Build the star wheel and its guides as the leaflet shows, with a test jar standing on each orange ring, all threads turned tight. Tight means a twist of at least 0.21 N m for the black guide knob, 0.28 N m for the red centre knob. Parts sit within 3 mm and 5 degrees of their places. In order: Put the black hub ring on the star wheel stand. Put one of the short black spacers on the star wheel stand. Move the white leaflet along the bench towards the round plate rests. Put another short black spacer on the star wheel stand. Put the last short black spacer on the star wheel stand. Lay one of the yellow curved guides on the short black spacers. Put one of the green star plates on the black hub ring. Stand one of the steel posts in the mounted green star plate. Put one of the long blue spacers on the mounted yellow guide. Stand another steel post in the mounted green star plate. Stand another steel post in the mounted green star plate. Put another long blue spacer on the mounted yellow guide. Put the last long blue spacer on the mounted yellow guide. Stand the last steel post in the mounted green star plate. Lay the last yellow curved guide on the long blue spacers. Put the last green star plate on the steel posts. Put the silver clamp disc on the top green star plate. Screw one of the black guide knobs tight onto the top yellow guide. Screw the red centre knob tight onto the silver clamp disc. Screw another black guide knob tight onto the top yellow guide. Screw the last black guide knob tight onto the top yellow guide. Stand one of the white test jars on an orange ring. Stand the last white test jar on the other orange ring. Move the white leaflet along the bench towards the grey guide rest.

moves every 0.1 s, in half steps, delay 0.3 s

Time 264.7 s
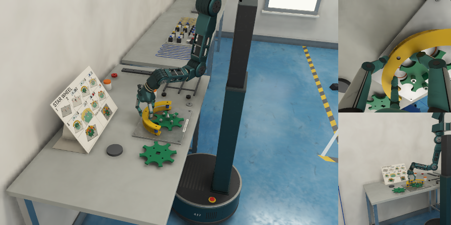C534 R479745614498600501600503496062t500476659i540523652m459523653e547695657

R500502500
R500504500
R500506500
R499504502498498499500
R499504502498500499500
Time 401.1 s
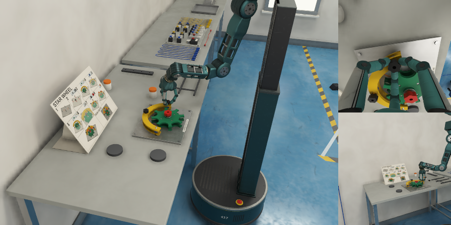C534 R509744644501600500553500415023t500479652i517510653m483510652e579693653

Ri480488488m521487487
R493496507499506502500t500521490i482488489
Ri482488489m520487488
Ri482488489m520487488
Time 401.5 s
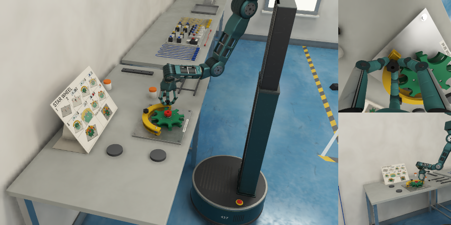C534 R509744643501600500505500400023t500477653i514508652m483510652e571690650

Rt500517493i486491492m516490491
Rt500506498i495497498m506496498
Rt500499500i501500500m499500500
Rt500499500
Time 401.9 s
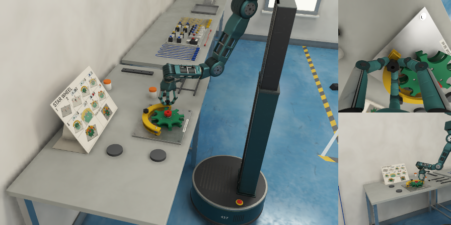C534 R509744643500600500504500400023t500477653i514508652m483510652e571690650

Rt500498499i500500499m499501499
Rt500497500i499500499m499501500
Rt500494500i503502499m495503500
Rt500490500i511506498m491505500
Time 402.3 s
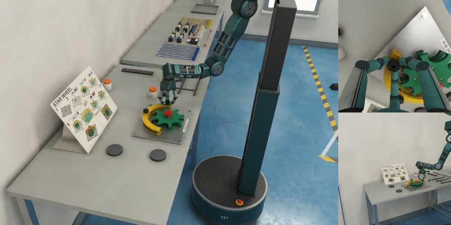C534 R508744644500600500503500400028t500476653i518510653m481511653e570690650

Rt500488500i517510498m488507500
Rt500492499i513507499m490506500
Ri506503500
R501500498i500500501
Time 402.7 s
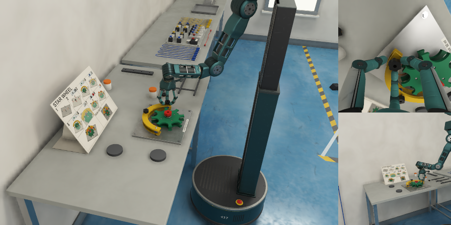C534 R508744644500600500502500400039t500469653i522513652m477513652e570690650

hold
Rt500500501
R499496502
R500478507500496500500
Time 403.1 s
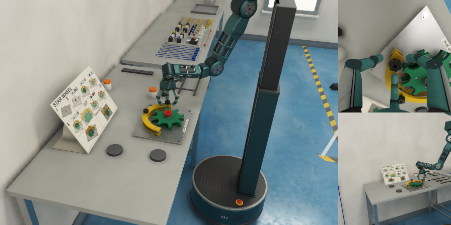C534 R508744644500600500503500400061t500461652i534520652m467519652e570690650

R499460519499492502500
R497460548499484502500
R494470578499476502500
R492486598500472500500
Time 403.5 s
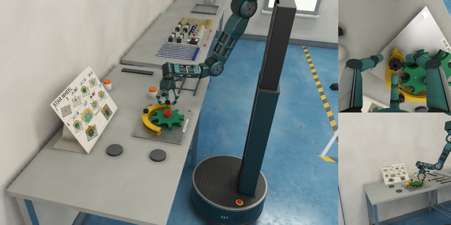C534 R508742645500600500504500400060t500461653i533519652m467519652e570690651

R488500605500474500500
R485512605501476498500
R484518603503478499500
R484528595503480499500
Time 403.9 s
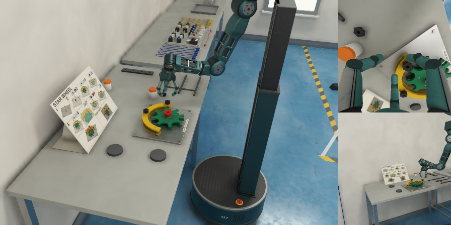C534 R507735659499600499519499402060t500461653i533519652m467519652e574692656

R488536583502482501500
R493540558502488501500
R496540531502494501500
R498526511
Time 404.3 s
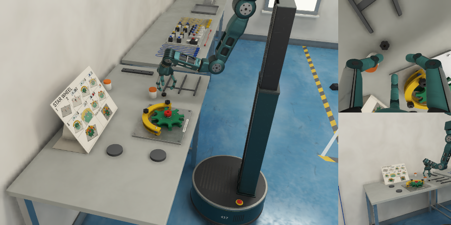C534 R504739680500600499535499406060t500461653i533519652m467519652e575692663

hold
hold
hold
hold
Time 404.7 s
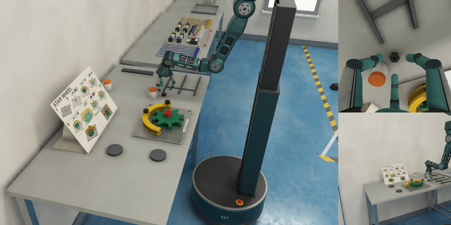C534 R502747689500600499540499408060t500461653i533519652m467519652e575692666

hold
R502502501
hold
hold
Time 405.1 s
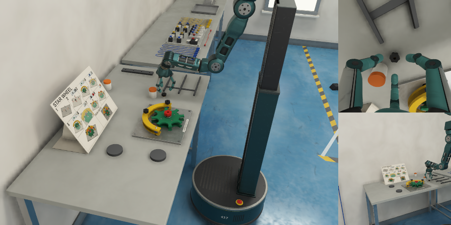C534 R502747689500600500540500408060t500461653i533519652m467519652e575692665

hold
R498518499t500506500i496497500m504498500
R498534499
R499538497t500506500i496497500m504498500
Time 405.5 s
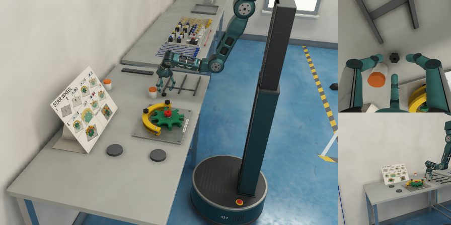C534 R503747689500600500540500408060t500461653i533519652m467519652e575692665

R500532500t500506500i496497500m504498500
R500528500t500506500i496498500m504498500
R500524500t500506500i496497500m504498500
R500514500t500506500i496497500m504498500
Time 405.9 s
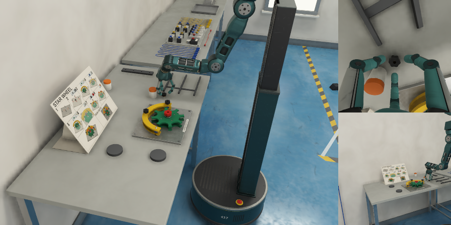C534 R502753688500600500540500408050t500468653i529517652m471517652e575692665

Rt500506500i496498500m504498500
Rt500506500i496497500m504498500
Rt500506500i496497500m504498500
Rt500506500i496497500m504498500
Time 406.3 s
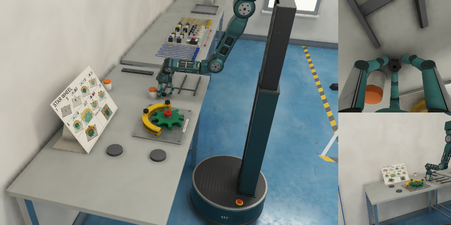C534 R502757689500600500540500408037t500476653i524514652m475514652e575692665

Rt500506500i496497500m504498500
Rt500506500i495497500m504498500
Rt500502499i498499499m501499500
Rt500508496i490494495m509495496
